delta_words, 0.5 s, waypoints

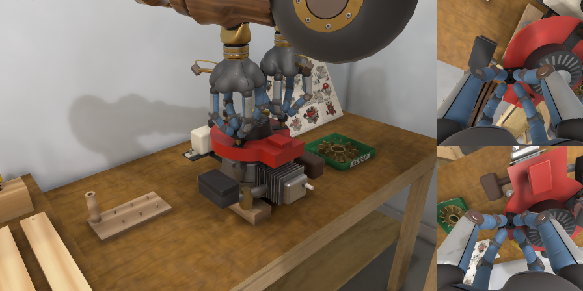R 163 376 951, 0 100 0, -91 0 42, 24, tips 0 -22 177, 21 0 177, 0 22 176, -22 0 177. L 34 379 849, 1 100 0, -35 0 94, 24, tips 0 22 177, 22 0 177, 0 -22 177, -21 0 177. Base. Camera 1373, -2 45 89, 100 4 0

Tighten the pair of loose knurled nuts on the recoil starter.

R left 1 down 2 away 1 ccw 51 open 10t500496502i505500502m500505502r495500501 L down 1 away 1 ccw 51 open 10t500505502i506500502m500496501r495500501 B500500500
